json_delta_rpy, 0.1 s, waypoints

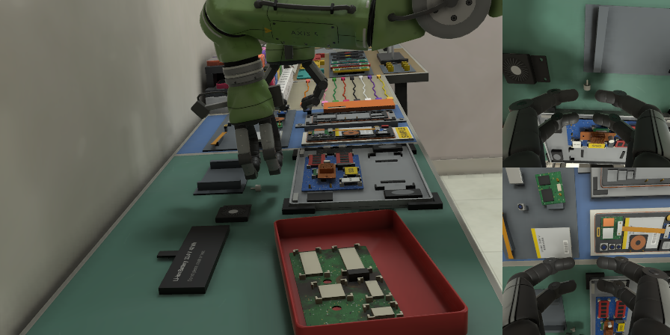R 481 -153 74, 0 0 -100, -100 1 0, 28, tips 19 -22 131, 18 22 131, -18 22 131, -18 -22 130. L 517 111 28, -14 0 -99, 1 -100 0, 21, tips 18 19 130, 18 -18 131, -18 -18 130, -18 17 131. Base. Camera 419 1044 324, 12 -95 -29, -99 -10 -8

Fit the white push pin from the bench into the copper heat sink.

{"right": {"position": {"x": -0.4, "y": 0.1, "z": 0.2}, "rotation": {"roll": -0.1, "pitch": -0.1, "yaw": 0.5}, "thumb": {"thumb_x": 0.0, "thumb_y": 0.1, "thumb_z": 0.0}, "index": {"index_x": 0.0, "index_y": 0.4, "index_z": -0.4}, "middle": {"middle_x": 0.0, "middle_y": -0.2, "middle_z": -0.1}, "ring": {"ring_x": 0.0, "ring_y": 0.2, "ring_z": -0.1}}, "left": {"position": {"x": 5.3, "y": -0.6, "z": 0.6}, "rotation": {"roll": 0.1, "pitch": -11.6, "yaw": -0.1}, "thumb": {"thumb_x": 0.0, "thumb_y": -0.1, "thumb_z": 0.0}, "index": {"index_x": 0.0, "index_y": -0.1, "index_z": -0.1}, "middle": {"middle_x": 0.0, "middle_y": 0.6, "middle_z": -0.8}, "ring": {"ring_x": 0.0, "ring_y": -0.1, "ring_z": -1.0}}, "base": {"forward": -0.5, "left": 0.4, "turn_left": 0.0}}
